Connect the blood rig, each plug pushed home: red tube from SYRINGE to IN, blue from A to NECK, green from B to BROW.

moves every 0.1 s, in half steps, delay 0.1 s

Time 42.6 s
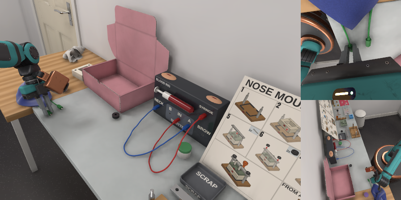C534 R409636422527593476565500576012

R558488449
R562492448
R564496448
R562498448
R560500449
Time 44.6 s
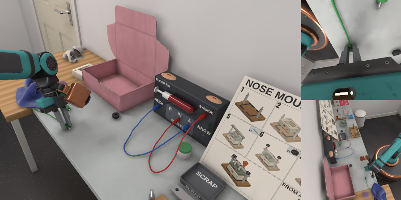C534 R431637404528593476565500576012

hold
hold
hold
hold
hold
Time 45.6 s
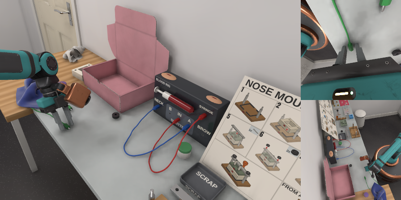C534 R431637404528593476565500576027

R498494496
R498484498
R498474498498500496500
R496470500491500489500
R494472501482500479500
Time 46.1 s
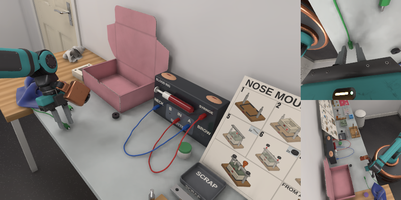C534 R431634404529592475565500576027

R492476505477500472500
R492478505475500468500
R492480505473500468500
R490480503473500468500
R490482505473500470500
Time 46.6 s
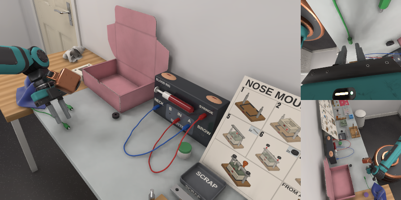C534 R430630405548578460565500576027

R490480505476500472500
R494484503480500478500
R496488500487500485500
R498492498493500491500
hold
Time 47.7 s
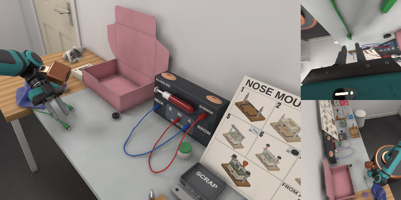C534 R429628406558564449566500575027

R513538489500508500500
R513536487
R509528487
R505518492
hold
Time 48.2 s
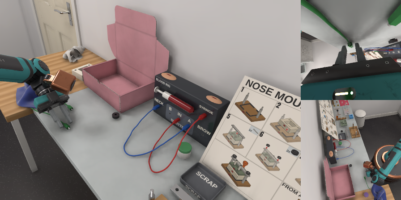C534 R431635404556564447568500573027

hold
hold
R500496498500500500473
hold
hold
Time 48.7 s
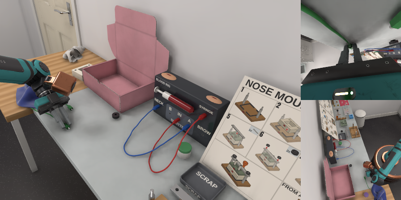C534 R431636404556563447568500573012

hold
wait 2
R511494487500496500500
R526488476500492500500
R552476453500484500500
R573466438502476500500
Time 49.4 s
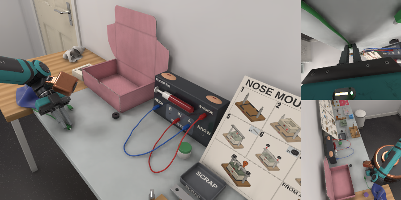C534 R435635401558563449566501575012

R588456428502466500500
R594452426502458498500
R591452434500454498500
R587454440500452498500
R586456448500452498500
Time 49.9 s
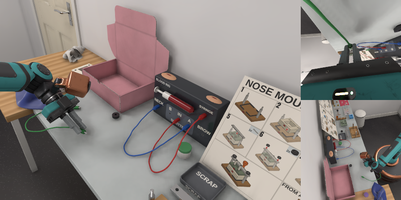C534 R454626387569564467542501591012

R586456454502452498500
R589456460502452498500
R589456466502452498500
R592458472502452498500
R594462478502450498500
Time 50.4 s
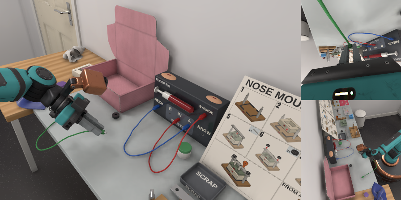C534 R473618379576564492510501600012

R599464481502450498500
R601468483502452498500
R603472485502452498500
R603476489502454498500
R598482492502458498500
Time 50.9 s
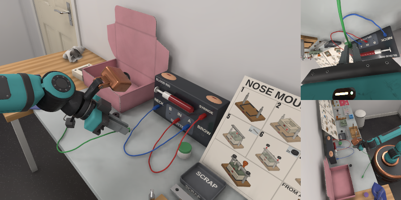C534 R494612376574564519475500597012

R590488494502462498500
R582494497502466498500
R580496497502470498500
R578498499500472498500
R576502499500472498500
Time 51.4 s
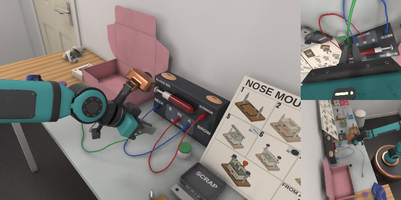C534 R512612375567564537452500588012

R580504501500472498500
R587510503502472498500
R593516506502472498500
R600528513502478498500
R604540521502484498500
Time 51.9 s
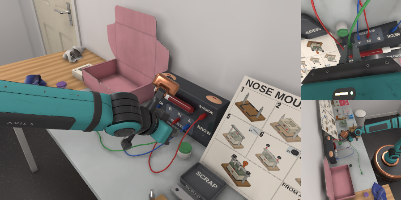C534 R531615376559563550436500577012

R593548526
R572550526502496498500
R546544524
R530536522
R517524515
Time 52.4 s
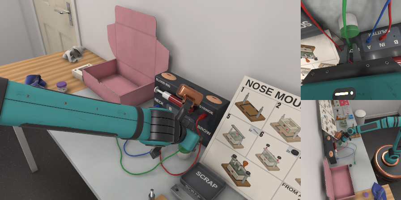C534 R546625382558562553433500574012

hold
hold
hold
hold
hold
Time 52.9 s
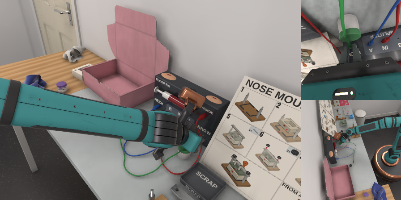C534 R547627383558562553433500574012

R503498506
R505496510
R509498513
R511496513
R513498513
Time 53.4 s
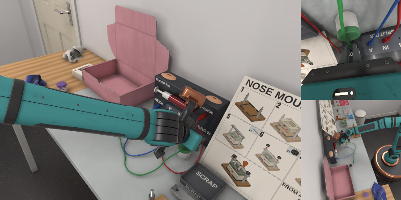C534 R548627384558562553433500574012

R513496513
R513496515
R513496513
R511498511
hold
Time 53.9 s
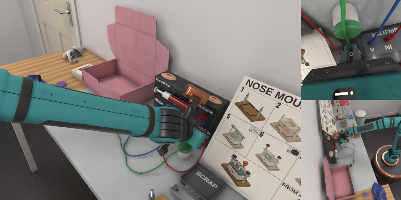C534 R551627386558563552433500574012

hold
R500498502
R496498500
hold
hold
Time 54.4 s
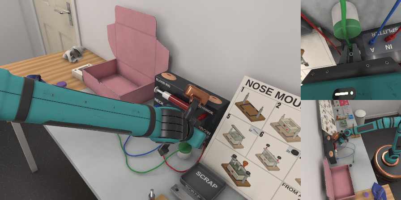C534 R551627386558562553433500574012

hold
hold
hold
R496496500500500500514
R496496500500500500513
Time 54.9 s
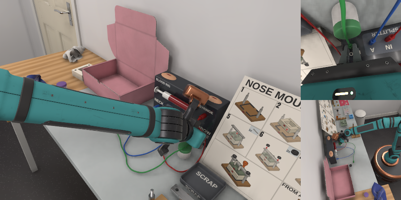C534 R551627386558562552433500574018

hold
hold
R495494494
R487484487
R474466474
R454440460494500505500
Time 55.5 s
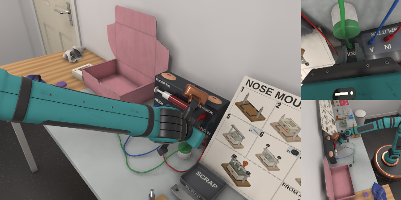C534 R549625385558562552433500574025

R444414451489498513500
R437392449480496522500
R436398459476492526500
R428426482480480522500
R420464507489468515500
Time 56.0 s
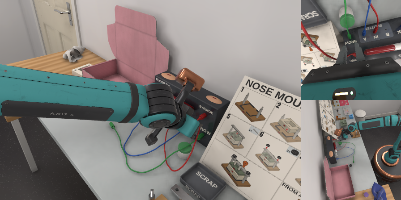C534 R538608376549573547431500572025

R416496527499458506500
R417516537504454502500
R419526541508452499500
R419530541508450499500
R419528541510450499500
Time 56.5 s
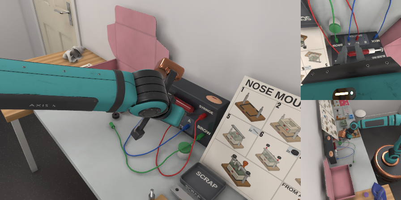C534 R521608382531575558413498549025

R417528541510450499500
R417528539510452501500
R417530539510452501500
R417528539510452501500
R417530539510450499500
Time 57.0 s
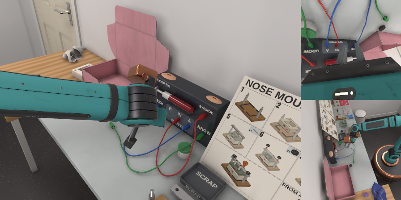C534 R504614390509571570401497516025

R417528539510450499500
R417530537508452499500
R417530535508452499500
R417528535508452499503
R419528533510452499500
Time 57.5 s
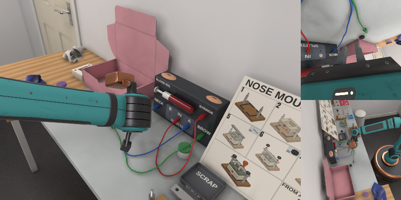C534 R487621398485567573402498481025

R426526530508456501500
R442520525508464501500
R459512518504476502500
hold
R490502503502494500500
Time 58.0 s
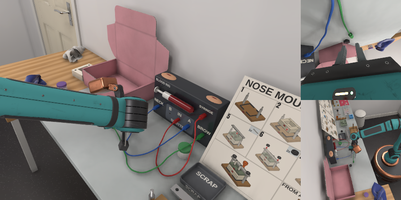C534 R475625403467564569410500457028

hold
hold
hold
R496510504500496500500
R493524511500492500500
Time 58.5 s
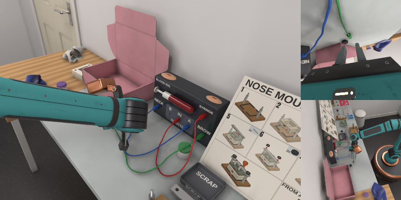C534 R474626404465563569411500455028

R489538517500490500500
R490544519500490500500
R489540517
R489534513
R493520509
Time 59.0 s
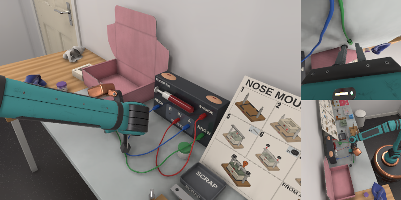C534 R473634407461563567414500450028

R494508503
hold
hold
R500498498500500500472
hold
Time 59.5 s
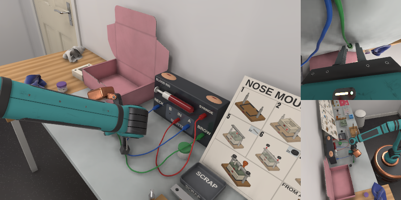C534 R472636408461563567414500450028

hold
hold
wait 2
R504482500
R510466499500502500500
R526442500500508500500
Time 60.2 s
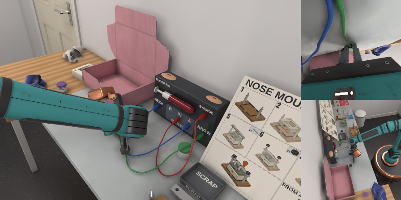C534 R472635408461563567414500450013

R540430501500516500500
R548440502502528500500
R550462502502538500500
R548484502502544500500
R546494500502546498500
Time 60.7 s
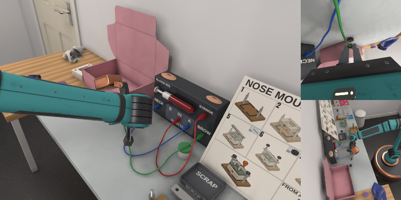C534 R481624408472563572406499465013

R546500500502546498500
R546500498502548498500
R546502498502548498500
R546502498502548498500
R544502498502546498500
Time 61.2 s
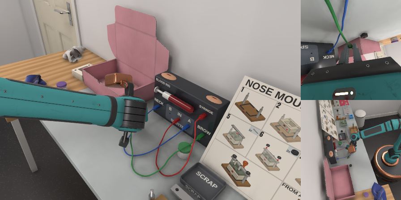C534 R491625409498562578400500497013

R544500498502546500500
R546500496502546500500
R546500496502548498500
R546502496502548498500
R544502494500548498500
